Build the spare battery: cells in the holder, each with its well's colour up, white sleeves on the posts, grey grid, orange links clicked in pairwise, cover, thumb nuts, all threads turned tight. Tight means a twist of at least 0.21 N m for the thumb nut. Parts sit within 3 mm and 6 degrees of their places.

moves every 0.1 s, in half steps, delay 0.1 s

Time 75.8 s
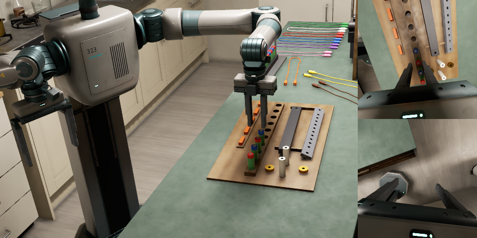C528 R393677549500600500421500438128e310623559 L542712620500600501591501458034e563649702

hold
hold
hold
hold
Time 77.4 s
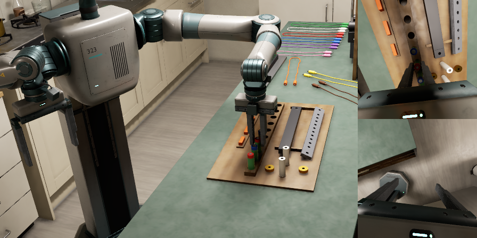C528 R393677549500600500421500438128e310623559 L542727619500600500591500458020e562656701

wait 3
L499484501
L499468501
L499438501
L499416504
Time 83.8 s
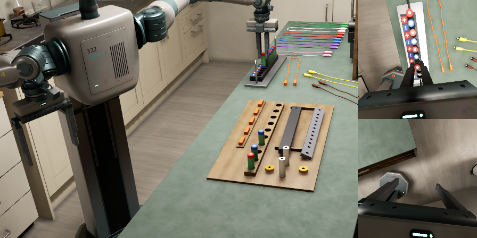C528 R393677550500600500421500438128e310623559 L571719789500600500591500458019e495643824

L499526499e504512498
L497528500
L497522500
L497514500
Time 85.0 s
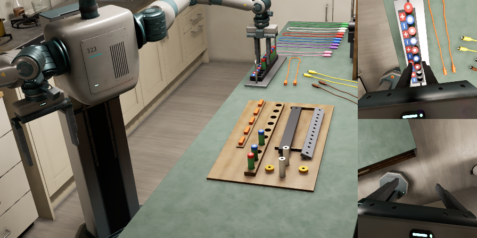C528 R393677550500600500421500438128e310623559 L571725789501600500591499458034e495646824

L499490501
L499476501
L499452499
L497426497e501484499
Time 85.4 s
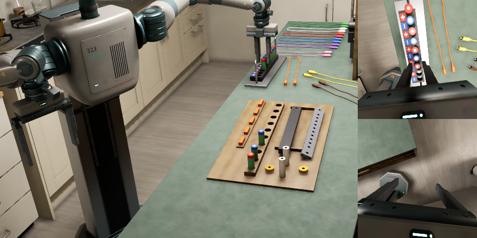C528 R393677550500600500421500438128e310623559 L571724789501600500591499458034e494645824

L495412485e506484497
L491410463e510484496
L486422431e524482490
L481440396e542488482
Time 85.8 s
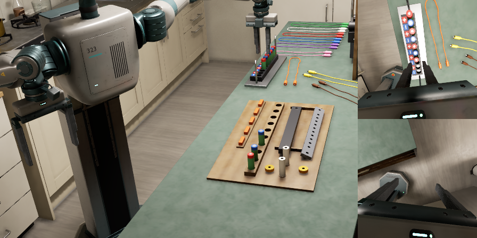C528 R393677550500600500421500438128e310623559 L571711785501600500591499458034e494643824

L477458370e552492478
L474476356e569498469
L473488349499500501500e576500464
L471492345e588504454
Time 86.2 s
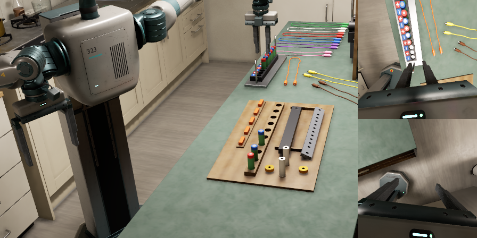C528 R393677549500600500421500438128e310623559 L568704765501600500591499458034e501641821

L471498345
L471498345
L473498346
L473498346
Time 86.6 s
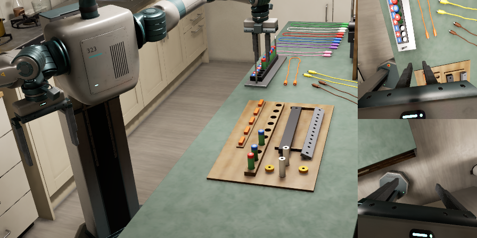C528 R393677550500600500421500438128e310623559 L564704741501600500591500458034e516641813

L473498346
L471498345
L471498345
L471498345
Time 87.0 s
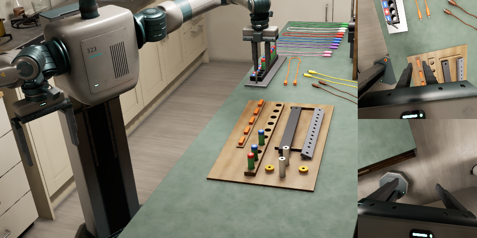C528 R393677550500600500421500438128e310623559 L560704716500600500591500458034e533643800

L471498345
L473498346
L473498346
L471498345e577514341
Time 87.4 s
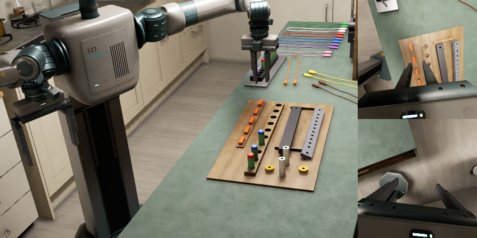C528 R393677549500600500421500438128e310623559 L556704692500600500591500458034e549646779

L471496345
L473496344
L473496346
L473500346
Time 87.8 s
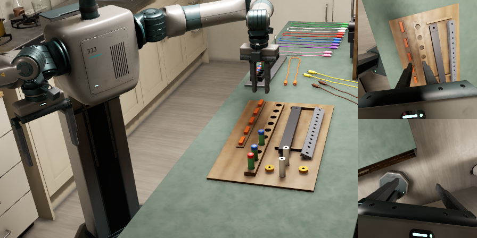C528 R393677549500600500421500438128e310623559 L552704667500600500591500458034e560648754

L474506348
L473516349
L476532366
L479550392
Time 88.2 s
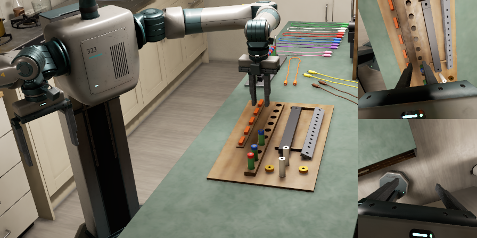C528 R393677549500600500421500438128e310623559 L548705643500600500591500458034e565650728

L486560425
L492560459
L497546483
L498528496
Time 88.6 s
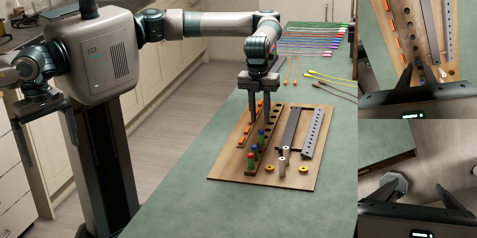C528 R393677549500600500421500438128e310623559 L546714631500600500591500458034e564655714

hold
hold
hold
hold
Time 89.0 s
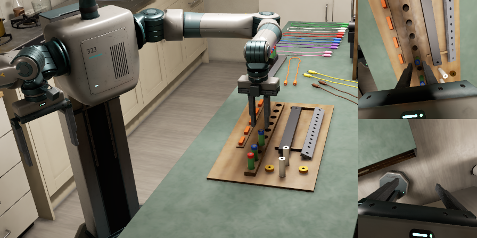C528 R393677549500600500421500438128e310623559 L546717630500600500591500458034e564657713

hold
hold
L500498503
L502498504
Le500494497
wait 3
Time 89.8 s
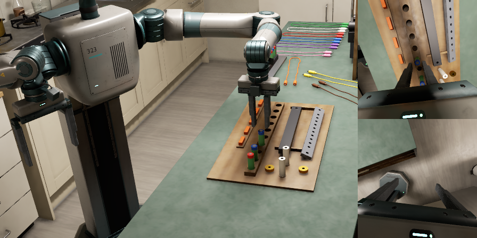C528 R393677549500600500421500438128e310623559 L546717630500600499591499458034e564656714

hold
L500510503
L500524503
L500542503
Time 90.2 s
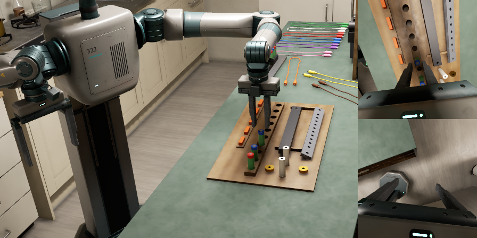C528 R393677549500600500421500438128e310623559 L546718630500600500591500458034e564656714

L500550503
L500548503
L500538503
L500524503
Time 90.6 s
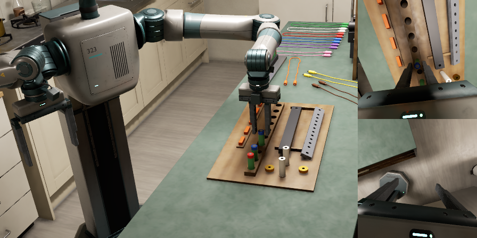C528 R393677549500600500421500438128e310623559 L546725631500600500591500458034e564659714

hold
hold
L499500501500500500465
hold
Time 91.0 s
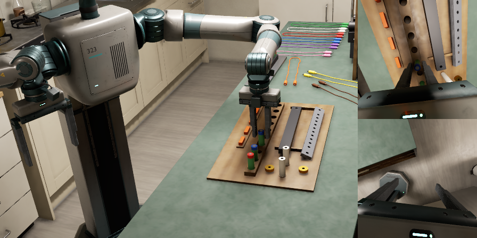C528 R393677549500600500421500438128e310623559 L546727631500600499591500458032e564661714

hold
hold
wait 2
L500484500
L500466503
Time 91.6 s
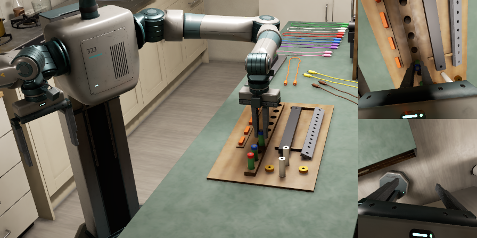C528 R393677549500600500421500438128e310623559 L546727631500600500591500458019e564661714

L500442506
L502422516
L505414538
L509416569
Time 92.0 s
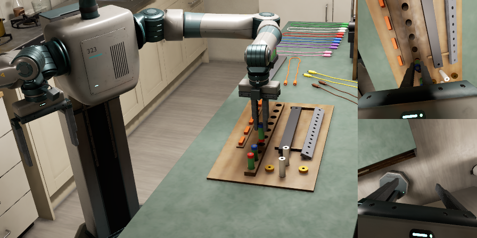C528 R393677549500600500421500438128e310623559 L547719631500600499591499458019e564658715

L514430602
L517444627
L520458641
L520470647
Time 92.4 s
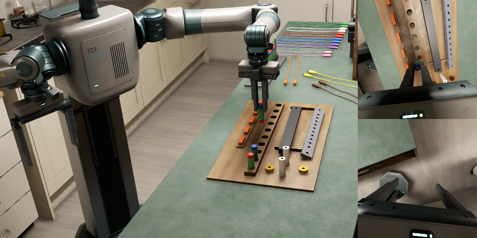C528 R393677549500600500421500438128e310623559 L549708647501600499591499458019e565652728

L522476648
L520480649
L520480649
L520480649
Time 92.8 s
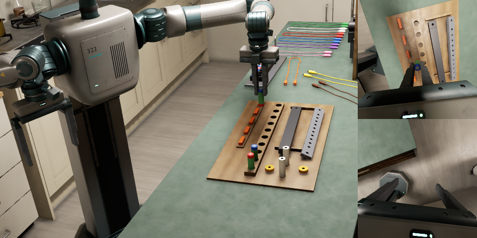C528 R393677549500600500421500438128e310623559 L552704670500600499591499458019e561650751

L520480649
L520480649
L519480648
L517480650
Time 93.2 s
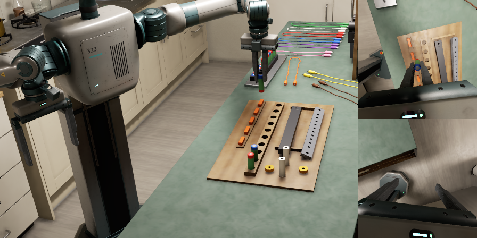C528 R393677550500600500421500438128e310623559 L556701693500600499591499458019e552646775

L517480650e409488621
L520480649
L520480649
L520480649
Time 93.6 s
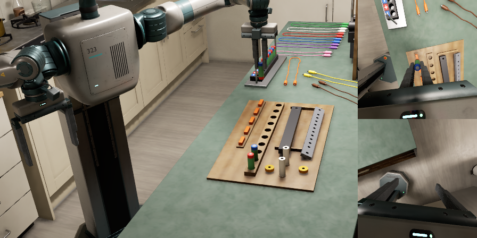C528 R393677550500600500421500438128e310623559 L559699716500600499591499458019e537644796

L517480650
L519480648e403494573
L519480648e404498566
L520482649e406486557
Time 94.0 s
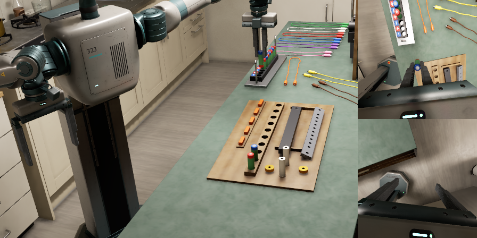C528 R393677550500600500421500438128e310623559 L563696740500600499591500458019e520642810

L520482649e408472550
L519484651e416472541
L517494647e426484534
L517508638
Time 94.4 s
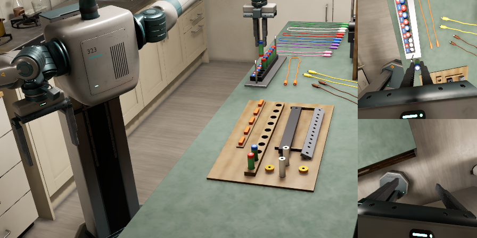C528 R393677550500600500421500438128e310623559 L566694763500600499591500458019e505640819

L515532614
L510552587
L505576552
L501590528e490522504
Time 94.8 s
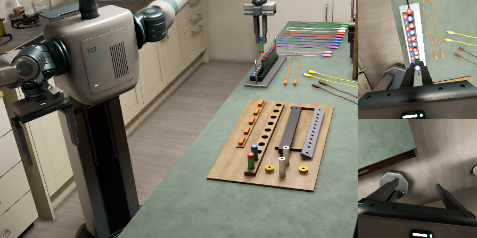C528 R393677550500600500421500438128e310623559 L569699781500600499591500458019e496639823

L499590510e499524501
L499580504e499522501
L499562501e499516501
L497546500
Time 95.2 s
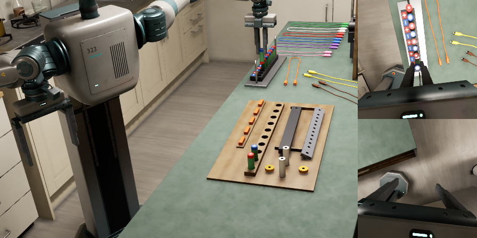C528 R393677550500600500421500438128e310623559 L569713783500600500591500458019e495642824

L497528500
L497516500
hold
hold
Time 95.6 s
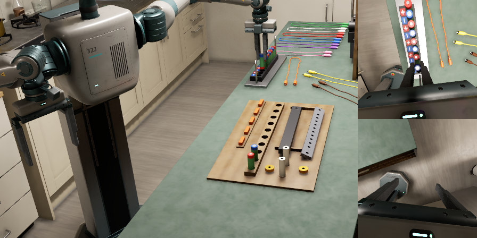C528 R393677550500600500421500438128e310623559 L569718783500600500591500458019e495644824

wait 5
L497498500
hold
hold
L497504503
L499508504
L499514504
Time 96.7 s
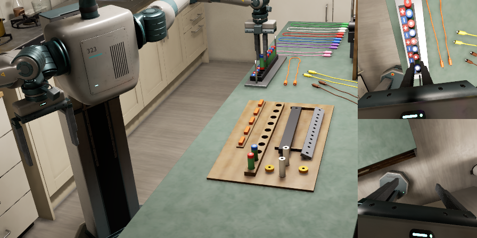C528 R393677550500600500421500438128e310623559 L569718783500600500591500458019e495644824

L497518503
L499522501
L497526500
L497526500
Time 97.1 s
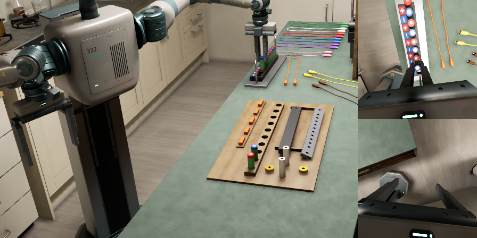C528 R393677550500600500421500438128e310623559 L569721783500600500591500458019e495644824

L497522500
L499514501
hold
hold
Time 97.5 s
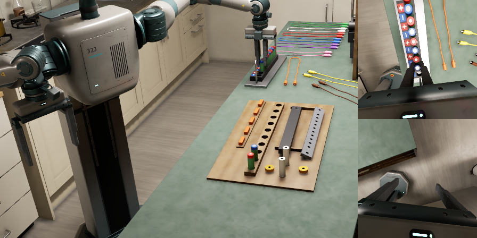C528 R393677550500600500421500438128e310623559 L569725783500600500591500458019e495645824

hold
L497498500
hold
L497498500500500500515
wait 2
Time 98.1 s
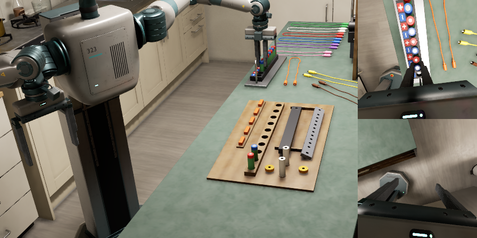C528 R393677550500600500421500438128e310623559 L569726783500600500591500458028e495645824

hold
L499496501
L499484501e500506500
L499466501
L497440500
